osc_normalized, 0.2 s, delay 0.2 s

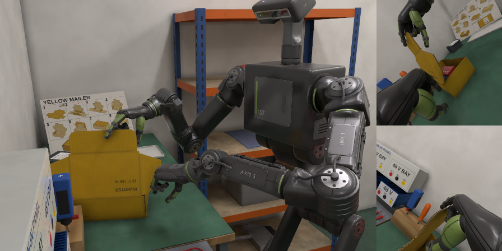R 548 -176 244, 55 20 -81, 82 5 57, 58, tips 15 -3 124, 15 97 125, 6 44 74, -10 40 66, -21 39 60. L 479 -59 96, 22 -35 -91, -49 76 -42, 18, tips 15 -24 125, 15 -70 125, 6 -43 74, -10 -40 66, -22 -39 60. Base. Camera 877 761 556, -50 -82 -27, -85 52 -3

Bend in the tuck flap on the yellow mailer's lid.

[-0.035, -0.054, 0.100, 0.000, 0.000, 0.000, -0.22, 0.000, 0.000, 0.000, 0.000, -0.006, 0.000, 0.000, 0.000, 0.000, 0.000, 0.000, 0.000, 0.000, 0.000, 0.000, -0.174, -0.090, 0.014, 0.008, 0.005, 0.200, 0.64, 0.003, -0.008, 0.000, 0.000, 0.000, 0.000, 0.000, 0.000, 0.000, 0.000, 0.000, 0.000, 0.000, 0.000, 0.000, 0.000, 0.000, 0.000]
